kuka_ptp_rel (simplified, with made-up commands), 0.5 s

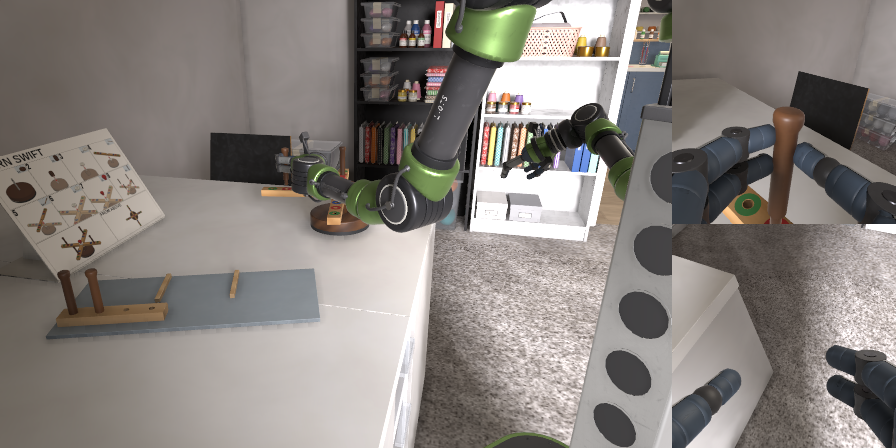R joints 31 -16 126 51 -82 63, 482 -330 146, 68 -18 -71, -26 -97 0, 59, tips 0 -39 145, 12 37 146, -12 37 146. L joints 6 16 74 84 -41 7, 793 228 191, 99 11 -8, 11 -99 0, 11, tips 0 14 144, 12 -13 146, -12 -13 146. Torso joints 588. Base. Camera -390 728 511, 81 -45 -37, -49 -87 -1

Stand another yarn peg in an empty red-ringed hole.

R: GRIP(60.1)
L: PTP_REL {A1 0.01, A2 0.52, A3 -2.62, A4 3.68, A5 0.12, A6 -3.44}
L: GRIP(0.0)
